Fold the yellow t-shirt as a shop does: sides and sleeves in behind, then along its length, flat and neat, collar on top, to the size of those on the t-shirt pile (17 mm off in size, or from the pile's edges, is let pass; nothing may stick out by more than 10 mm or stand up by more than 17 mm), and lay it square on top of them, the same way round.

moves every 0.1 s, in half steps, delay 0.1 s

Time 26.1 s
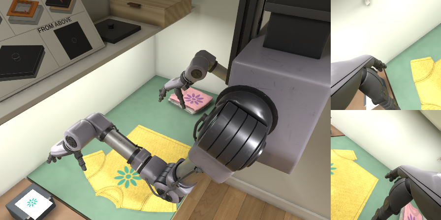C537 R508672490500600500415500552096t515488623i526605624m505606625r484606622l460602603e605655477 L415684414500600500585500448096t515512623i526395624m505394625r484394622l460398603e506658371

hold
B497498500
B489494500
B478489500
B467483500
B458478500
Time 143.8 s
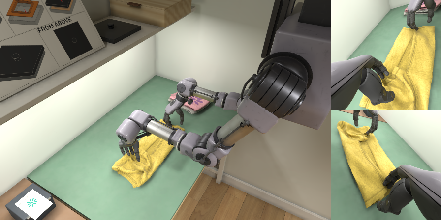C537 R515725515522597487403521491043t515518625i523576625m505576625r487576622l466577610e590662478 L468719455519597486537480409043t515482624i523424625m505424625r487424622l466423610e537659405

L503476497506504508500
L505476489506506508500
L511476484508508509500
L515478477508510509500
L518482474508512509500
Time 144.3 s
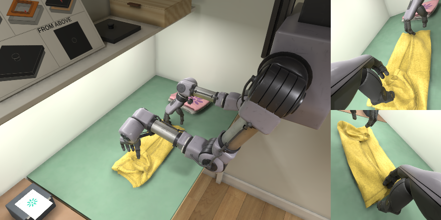C537 R515725515522597487403521491043t515518625i523576625m505576625r487576622l466577610e590662478 L470712452511599492533489406043t515482624i523424625m505424625r487424622l466423610e543662401

L519486472507514506500
L519490472507514506500
L518494474505514506500
L518500476505512504500
L516502475505512504500
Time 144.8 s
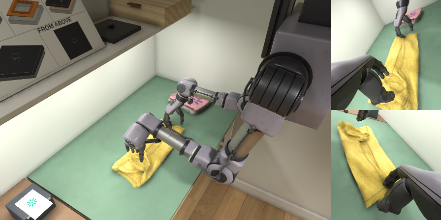C537 R515725515522597487403521491043t515518625i523576625m505576625r487576622l466577610e590662478 L475709445504600497521496402043t515482624i523424625m505424625r487424622l466423610e549665393

L516502475503514503500
L518502476503514503500
L516502480504512501500
L513504483502510501500
L508504486500508500500
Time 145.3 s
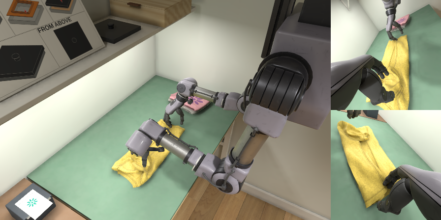C537 R515725515522597487403521491043t515518625i523576625m505576625r487576622l466577610e590662478 L479710439501600500510500400043t515482624i523424625m505424625r487424622l466423610e551667384

R499500502 L507502492
L504502495500502500500
hold
L501500498
hold
L500500500
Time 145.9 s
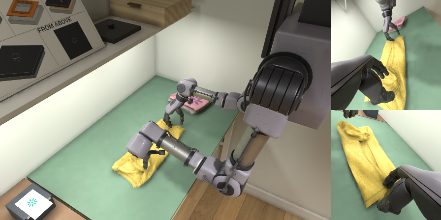C537 R515725515522597487403521491043t515518625i523576625m505576625r487576622l466577610e590662478 L480710438500600500507500400043t515482624i523424625m505424625r487424622l466423610e552667382

hold
hold
L502502501t500499500i500501500m500501500r500501500l500501500
L506504502t500496500l500502500
L510506501t500499500l500501500
L512508502t500499500r500503500l501503500
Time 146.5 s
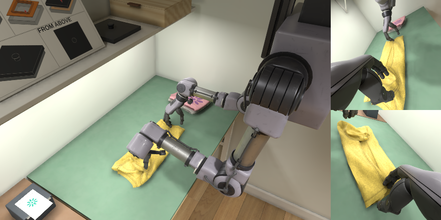C537 R515725515522597487403521491043t515518625i523576625m505576625r487576622l466577610e590662478 L481711438500600500507500400041t515480624i523425625m505425625r487424622l466424610e552667382

L514510502500502500500t501494499i500504500m500502500r500505500l501505500
L512512502t500499500i500501500m500501500r500501500l500501500
L512514502t500497500i500503500m500504500r500503500l500502500
L508514500499500502500t500498500i500504500m500505500r500504500l501503500
L506514500t500497500
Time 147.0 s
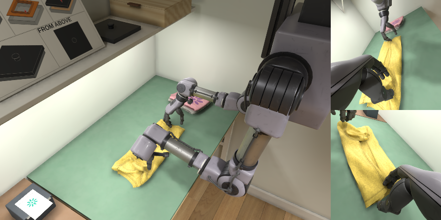C537 R515725515522597487403521491043t515518625i523576625m505576625r487576622l466577610e590662478 L484714438500600500506500400035t515477624i523428625m505428625r487428622l467427610e556667382

L502514499t500497500i500504500m500505500r500505500l501505500
L501516498t500497500i500504500m500505500r500505500l501505500
L499516498t500497500i500504500m500505500
L497516495t500497500i500504500m500505500r500504500l501504500
L493516494t500497500i500504500m500503500r500502500
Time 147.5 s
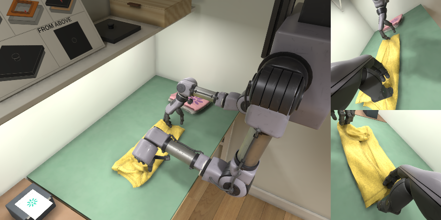C537 R515725515522597487403521491043t515518625i523576625m505576625r487576622l466577610e590662478 L484718438500600500506500400023t515473624i522434625m505435625r488436622l468435610e557668382

L493516494t500497500m500502500r500502500
L493514494t500497500
L492510493t500496499i500502499m500502499r500504500l501504500
L488510492t500500501i500501500m500501500r500501500l500501500
L486510492t500501500i500499500m500499500
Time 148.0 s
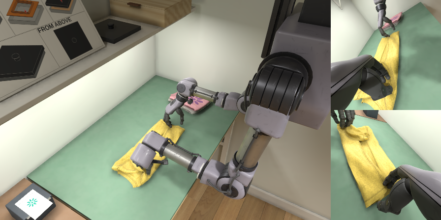C537 R515725515522597487403521491043t515518625i523576625m505576625r487576622l466577610e590662478 L482722436500600500506500400015t515468624i522438625m505439625r488439622l469438610e555667380

L484508491t500495499i500502500m500501500r500502500l500502500
L485508494t501488497i500505499m500503500r500504500l501504500
L485510494m500503499
L488510492t501494498i500504499m500502499r500503500l501503500
L488508492t500499500m500501500r500503500l501503500
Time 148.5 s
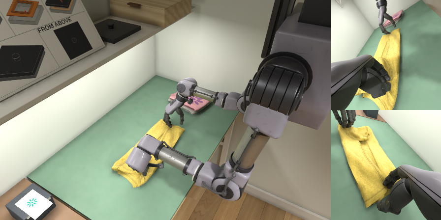C537 R515725515522597487403521491043t515518625i523576625m505576625r487576622l466577610e590662478 L478725434500600500506500400002t516459622i521443624m505441624r488443622l470442610e551667379

L488508492t499503501i500500501
L488508492t499505502i500498501
L490508493i500499501r500501500
L493508496r500501500l500501500
L495506496t500502501
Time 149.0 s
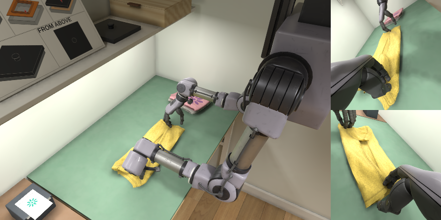C537 R515725515522597487403521491043t515518625i523576625m505576625r487576622l466577610e590662478 L475727432500600500506500400007t515463623i521442625m505442625r489446622l470445610e547666377

L497502497r500501500
L497502497r500501500
Lm500501500r500501500l500501500
hold
Lt500501500r500501500
L500500500
hold
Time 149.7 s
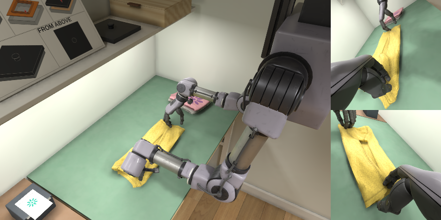C537 R515725515522597487403521491043t515518625i523576625m505576625r487576622l466577610e590662478 L475727431500600500506500400008t515465624i521442625m505443625r489448622l471446610e546666377

R500498500 L500498500i500499500m500499500r500498500l500498500
R500494500 L500494500t500502500i500498500m500498500r499494500l499495500
R500490500 L500488500t500503500i500497500m500496500r499492500l499493500
R500484500i500499500m500499500r500499500l500499500 L500482500r499493500l499493500
R498478499 L500476500i500498500r500495500l499495500
R498472499t500501500 L500472500t500502500i500498500m500498500r500497500l499496500
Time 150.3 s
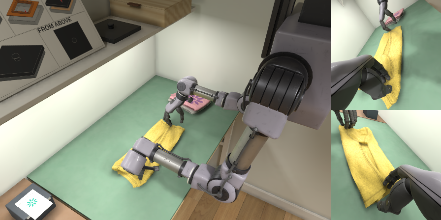C537 R515722516522597487403521491043t515518625i523576625m505576625r487576622l466576610e590662477 L475724431500600500506500400013t515467624i522439625m505439625r488440622l469439610e547666377

R498468499 L499468502i500498500r500498500
R495466503500498500500 L499466504502500499500t500502500i500498500m500498500r500498500l500498500
R490468505501494502500 L495466509
R483466508502490507500t500501500r500499500l500499500 L492464514502500501500t500502500i500498500m500498500r500498500l500499500
R476466510502486509500i500499500m500499500 L488466519504498501500
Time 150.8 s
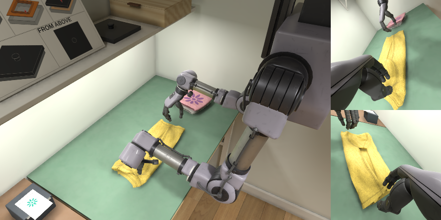C537 R512713516520597489402518487042t515519625i523575625m505575625r487575622l466576610e589661477 L474714433499600501506501400018t515470624i522436625m505436625r488436622l468435610e546666377

R473468513503482511500r500499500 L485468523504498499500t500502500r500498500l500498500
R469468514502478513500m500499500l500499500 L481468528506498500500i500499500r500499500
R464468514502476515500t500501500i500499500m500499500r500499500 L480468532506498500500i500499500m500499500r500499500
R464470514500474515500 L480468534506498500500
R464470514500474515500r500499500l500499500 L477470535504498501500t500501500i500499500m500498500r500499500l500499500
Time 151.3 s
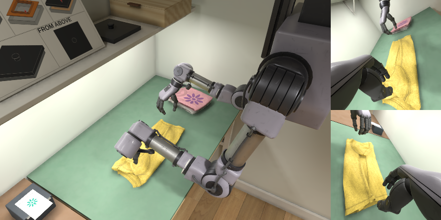C537 R505705520511599493405508470040t515519625i523574625m505574625r487574622l466575609e585659482 L469707440500600506508506400022t515471624i522435625m505435625r488434622l468433610e543665380

R464470514500474515500t500501500i500499500m500499500 L477470537504498501500i500499500
R465470513500472515500m500499500r500499500 L478470539506498500500t500502500i500499500r500499500
R469472507498472512500t500501500l500499500 L478470539504498499500i500499500r500499500
R474474505497474510500r500499500 L478470539504496501500i500499500m500499500r500499500l500499500
R479474502498476508500t500501500i500499500 L478472539r500499500
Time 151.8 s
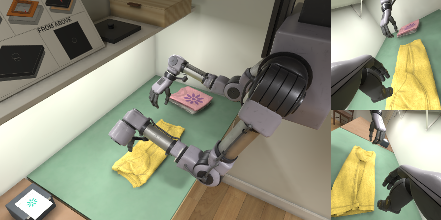C537 R495697522500600494415497447037t515520625i523573625m505573625r487573622l466574609e578654491 L463698450499600510510510401025t515473624i522433625m505433625r487433622l468433610e537663389

R484474497498478506500i500499500 L480474540502498501500t500501500i500499500r500499500l500499500
R485474494499478504500m500499500 L482474539500498500500
R488474490499478504500t500501500m500499500r500499500l500499500 L484472541500498500500i500499500m500499500r500499500l500499500
R488476486499480504500 L483474543500498500500
R484476483499480502500 L484474545500496500500t500501500i500499500r500499500l500499500
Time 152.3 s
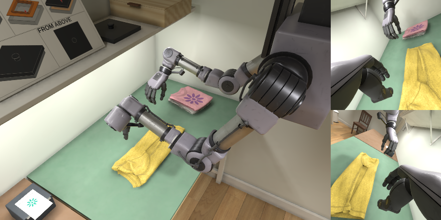C537 R491690521496600493429492430036t515521625i523572625m505572625r487572622l466573609e572648496 L458691461499599511512511401027t515474624i522432625m505432625r487432622l467431610e532659399

R483476480499480502500 L484474547
R483476480499480502500t500501500 L485474550500498500500i500499500m500499500r500499500l500499500
R482478478499480502500i500499500m500499500 L485476552500496500500
R481478473499480502500i500499500m500500501l500499500 L484476554t500501500i500499500r500499500l500499500
R479478471499482502500m500499500 L485476556
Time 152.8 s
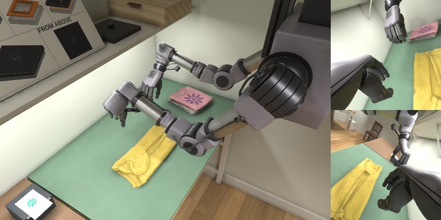C537 R486684515496600492443491418034t515522625i523571625m505571625r487572622l467573609e565643496 L454685475499599511515511402029t515475624i522431625m505431625r487431622l467430610e527653411

R479478471500482500500 L485476558499496502500i500499500m500499500l500499500
R478478470500480500500 L486476561
R480480469499480502500t500501500r500499500 L487476559502496501500
R479482467499482502500 L487478557
R481484472500484500500 L489482551500498500500t500501500r500499500l500499500
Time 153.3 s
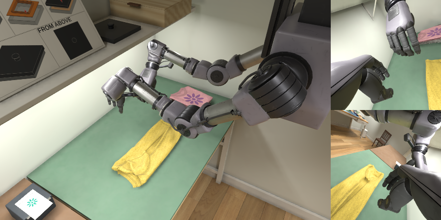C537 R480678507496600491459490409033t515523625i523571625m505571625r487571622l467572609e557636493 L450678491498599511518511402030t515475624i523430625m505430625r487430622l467430610e523643422

R484486476500488500500 L491484545500498500500
R487490481500490500500 L492488535500496500500
R492494485500492500500 L496494522
R495496490 L498496514
L498498506
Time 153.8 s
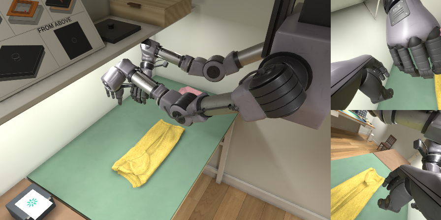C537 R477676501497600491469490406033t515523625i523571625m505571625r487571622l467572609e552629491 L448675500498599510520510403031t515476624i523430625m505430625r487429622l467429610e519634429

L499500502
hold
hold
B499502497
B497508487
B493517473
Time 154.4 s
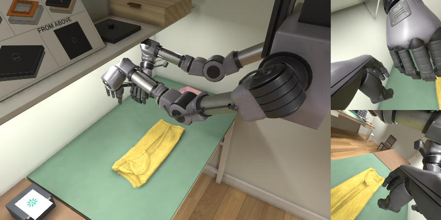C537 R478676502497600491467490406033t515523625i523571625m505571625r487571622l467572609e553629491 L449675502498599511518511402031t515476624i523430625m505430625r487429622l467429610e519634429

B490526459
B487534447
B486539439
B485544431
B484547427
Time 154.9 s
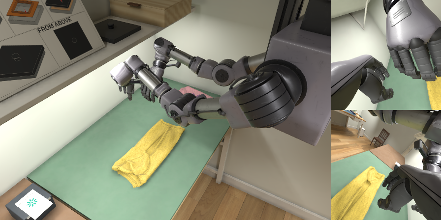C537 R490676506495600491451490413033t515523625i523571625m505571625r487571622l467572609e561630483 L462675510500599510501510401031t515476624i523430625m505430625r487429622l467429610e518634427

B483548425
B483547427
B485544432
B487539439
L499498502502500501500 B489532449
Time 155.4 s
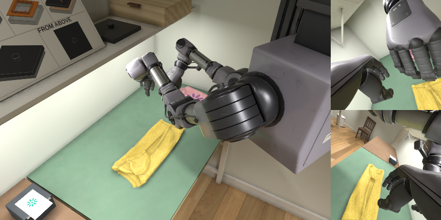C537 R511676506493599493428490431033t515523625i523571625m505571625r487571622l467572609e573630463 L485675519503599510472510404031t515476624i523430625m505430625r487429622l467429610e515634423

B491524461
B493516474
B497507488
hold
hold
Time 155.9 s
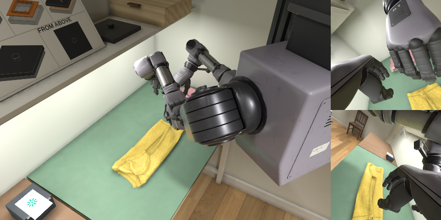C537 R518676506492600494422490438033t515523625i523571625m505571625r487571622l467572609e576630457 L493675521504599510464511407031t515476624i523430625m505430625r487429622l467429610e514634422

hold
hold
hold
hold
R500506500 L500506500
R500516500e500516500 L500516500e500516500
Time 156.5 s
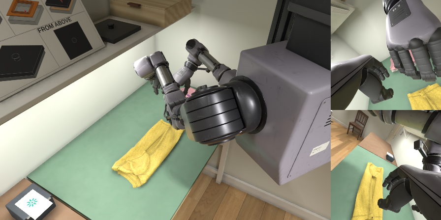C537 R518676506493600494423490437033t515523625i523571625m505571625r487571622l467572609e576629457 L493675521504599510464511407031t515476624i523430625m505430625r487429622l467429610e514634422

R500528500e500532500 L500530500e500532500
R501540498e500542500 L501542498e500542500
R500550500e500542500 L500548500e500542500
R500554500e502544501 L500552500e500544500
R502546501e500542500 L500546500e500542500
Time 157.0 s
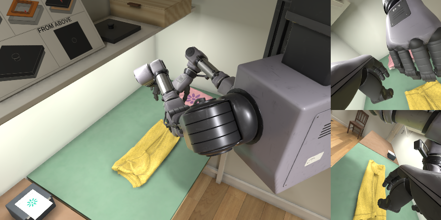C537 R518686506493600494423490437033t515523625i523571625m505571625r487571622l467572609e576637457 L493685521504599510464511407031t515476624i523430625m505430625r487429622l467429610e514642422

R500540500e500540500 L500542500e500542500
R500540500e500542500 L500540500e500542500
R500540500e500540500 L500540500e500540500
R500542500e500542500 L500542500e500542500
R500540500e500542500 L500540500e500542500
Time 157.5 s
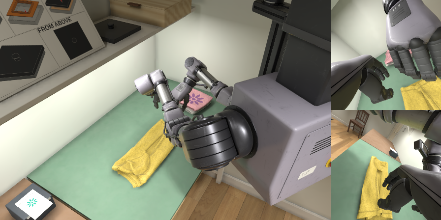C537 R518698506493600494423490437033t515523625i523571625m505571625r487571622l467572609e576649457 L493697521504599510464511407031t515476624i523430625m505430625r487429622l467429610e514654422

R500542500e500542500 L500540500e500542500
R500540500e500540500 L500540500e500540500
R500540500e500540500 L500540500e500542500
R500538500e500542500 L500538500e500542500
R500534500e500542500 L500534500e502542501
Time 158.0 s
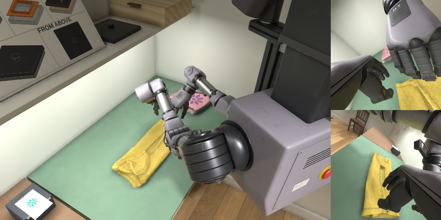C537 R518709506493600494423490437033t515523625i523571625m505571625r487571622l467572609e576660457 L493708521504599510464511407031t515476624i523430625m505430625r487429622l467429610e514665422

R500524500e498536499 L500524500e502536501
R500512500e500520500 L500512500e502518501
hold
hold
hold
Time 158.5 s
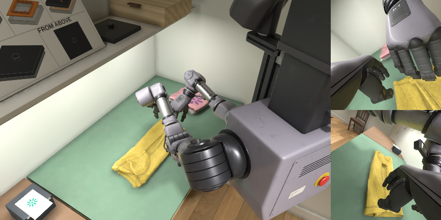C537 R518713506493600494423490437033t515523625i523571625m505571625r487571622l467572609e576667457 L493712521504599510464511407031t515476624i523430625m505430625r487429622l467429610e514672422

hold
R500502500 L500504500
R499506502 L502506501
R501510502502500499500 L504512501498500501500
R504514501503500497500 L503516503495500503500
R504520501503500497500 L503522503493500502500
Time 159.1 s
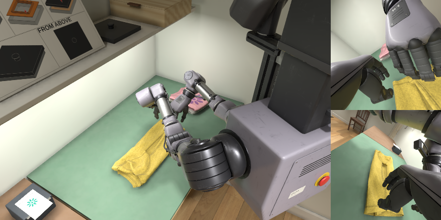C537 R518714506493600494423491437033t515523625i523571625m505571625r487571622l467572609e576667457 L493714521504599510464510407031t515476624i523430625m505430625r487429622l467429610e515672422

R503524503503502497500 L504524501493502502500
R505526504503502497500 L506526502495502503500
R506526502504500495500 L505528504495500503500
R504524501 L503526503495500503500
R499522502503500497500 L501522502495500503500
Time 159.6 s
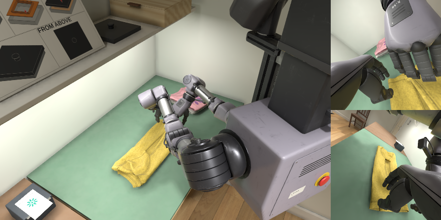C537 R519721507497600497422496438033t515523625i523571625m505571625r487571622l467572609e576667457 L494720521502600504463504407031t515476624i523430625m505430625r487429622l467429610e514668425

R499522502 L500522500
R500520500 L500522500498500501500
R500520500501500498500 L500520500
R500516500 L500516500
R500512500502500499500 L500514500498500499500
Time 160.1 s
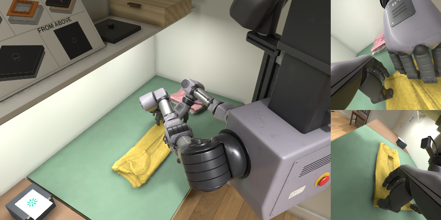C537 R519727507499600498422498438033t515523625i523571625m505571625r487571622l467572609e575666458 L495727522500600501463501407031t515476624i523430625m505430625r487429622l467429610e513665427

R500510500 L500510500
R498508499 L500506500
R500504500 L500504500
hold
Lt501501501
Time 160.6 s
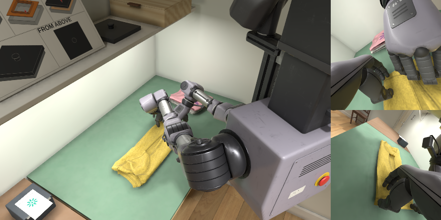C537 R519728507499600500422499438033t515523625i523571625m505571625r487571622l467572609e575666457 L495728522500600500463500407031t515476624i523430625m505430625r487429622l467429610e513664427

Lm500499501
hold
R500502500 Li500499501
L500504500
R500502500
R500504500i500499500
L501506498i500498500
hold
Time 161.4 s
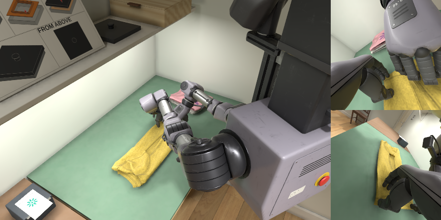C537 R519729507499600499422499438032t515523625i523571625m505570625r487571622l467572609e575665458 L495728522500600500463500407032t515477625i522431626m505430625r487429622l467429610e512664427

Rm500500501
Rt500501499r500498500l501497500 Lt500497500i500501500m500501500r500504500l501503500
Rt500506499i500497500m500499500r501494500l501494500 Lt500493498i500504499m500502499r501507500l501506500
Rt500511498i500495499m500498499 Lt500490498i500505499m500503499l501506500
Rt501513497i499493499m500497499 Lr500504500l501505500
Rt501517495i499491498m500495499r500498500l500498500 Lt501489498i500506499m500503500r500502500
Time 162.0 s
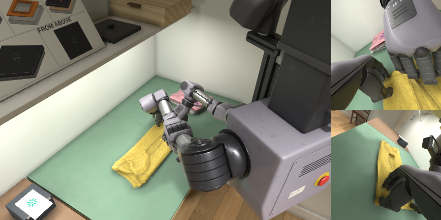C537 R519729507499600499422499438020t515532623i522567625m505569625r488565622l468566610e575665458 L495729522500600500463500407022t515470623i522434625m505432625r488436622l468435610e512664427

Ri499492498m500495499r500498500l500498500 Lt501486496i499508498m500504499
Rt501513496i499492498m500494499r500498500l501497500 Lt502482494i499511497m500505499r500502500l500501500
Rt501507498r500497500 Li499509498m500505499r500503500l500502500
Rt501506499i500495499m500496500r500497500l501497500 Lm500504499r500503500l501503500
Rm500497500r500497500l501497500 Lt501494498r500503500
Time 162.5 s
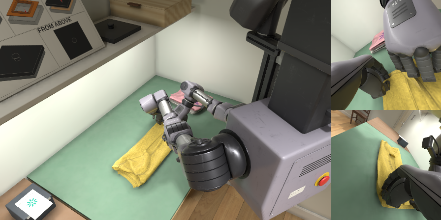C537 R519729507499600499422499438000t516546619i522559623m505563624r488562622l469563610e575665458 L495729522500600500463500407002t516456620i522441623m505438624r488439622l469437610e512664427

Rt501506498i499494498m500496499r500497500 Lt501491497i499508498m500504499r500503500l501503500
Ri499493498m500496499r500497500l501497500
R501502498t501509496i499491497m500496499r500497500 Lt501488495i499510497m500505499r500502500l500502500
Rt501513494i499489496m500496499 Lt502485494i499512496m500506499r500502500l500502500
Rr500498500l500499500 Lr500502500l500502500
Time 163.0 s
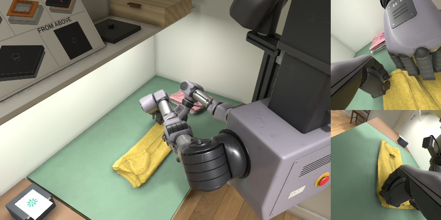C537 R519729507499600500422499438000t516546620i522559624m505559623r488558622l469559610e575666458 L495729522500600500463500407000t516456620i521442624m505440624r488442622l469441610e512664427

Rt502513494i499488496m500496499l500499500 Lt502484493i499513495m500506498r500502500l500502500
Rt502514494l500499500 Lt502483492i499514495m500507498r500502500l500502500
Rt502514493i499487496m500495499r500498500l500499500 Lr500502500
Rt502515493l500498500 Lt502482492i499515495l500502500
Ri499486495m500494498r500498500 Lm500507497
Rt503516492l500498500 Lt502481491i499515494r500501500l500502500
Ri499486495m500494498r500498500 Li499516494m500508497r500502500
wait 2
R502500501t503517492m500494498l500499500 Lt503480491
R502498501i499486495 L501500498l500501500
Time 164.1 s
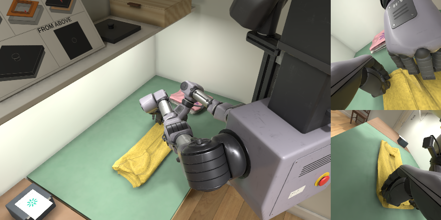C537 R519729507499600499422499438000t516547620i521558625m505557624r489554622l470555610e575666457 L495729522500600500463500407000t516456621i521442625m505442625r489447622l470446610e512664427

R504494501498500501500i499485494 L500496500502500501500m500508497
R504490501t503518491m500493497r500499500l500499500 L502492501t503479490i499517493r500501500
R503484503499498502500 L501486502502500499500
R501480502497498503500 L501480504504500499500m500508496l500501500
R503476503496498505500 L501478504504500499500
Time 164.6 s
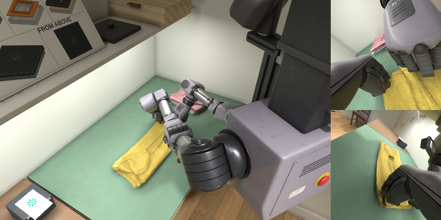C537 R520726507498600498422497437000t515547621i521558625m505557624r489553622l470554610e576666458 L495726522501600502463502407000t516456622i521442626m505442625r489448622l471447610e513665427

R503476503496498505500 L503478503505500497500
R503476503497498503500 L501476502505500497500
R501476502497498503500 L499476502504500499500
R503476503497498503500 L499476502504500499500
R503474503497498503500 L502476501
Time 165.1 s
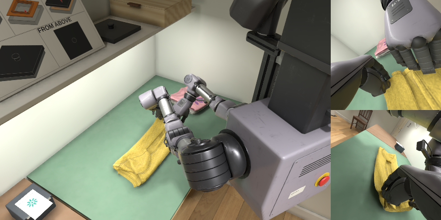C537 R520720508494600495424492436000t515547621i521558625m505557624r489553622l470554610e577666459 L495720523502600506463506407000t516456622i521442626m505442625r489448622l471447610e514668425

R502476501495498503500 L502476501503500497500
R502476501494500505500 L500476500505500497500
R502476501496500505500 L498476499
R502476499497498503500 L500476500502500499500
R500476500497498503500 L500476500505500497500
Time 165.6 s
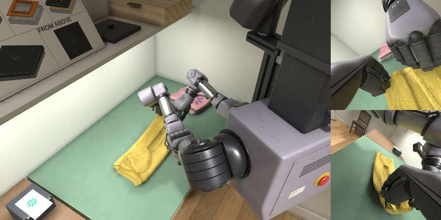C537 R521713508490599492425487435000t515547621i521558625m505557624r489553622l470554610e578666460 L495714523503599509464510407000t516456622i521442626m505442625r489448622l471447610e515670424

R500476500497498503500 L498476499
R501476498497498503500 L499478498502500499500
R501476498497498503500 L498476499504500499500
R500476500497500503500 L500476500505500497500
R500478500497500503500 L499476498
